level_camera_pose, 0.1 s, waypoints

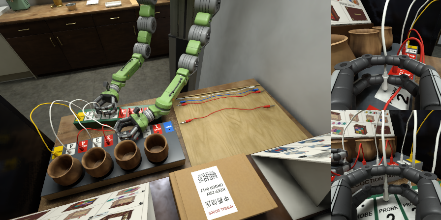R -338 575 504, -16 2 -99, -99 -1 16, 0, tips 19 -5 128, 18 6 130, -18 10 128, -18 -10 129. L -232 576 367, -79 7 -61, -61 1 79, 0, tips 19 4 130, 18 -6 130, -18 -10 129, -18 10 128. Base. Camera 1544, -3 75 66, 100 4 0
R415644376484502401401499516000t500500500i500500500m500500500r500500500 L442644342421507439439501579000t500500500i500500500m500500500r500500500 B500500500

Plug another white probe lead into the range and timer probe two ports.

R416644376484504401401499516000t499522481i500467467m500468470r500533471 L442645342421507439439501579000t499478479i500533467m500533471r500468470
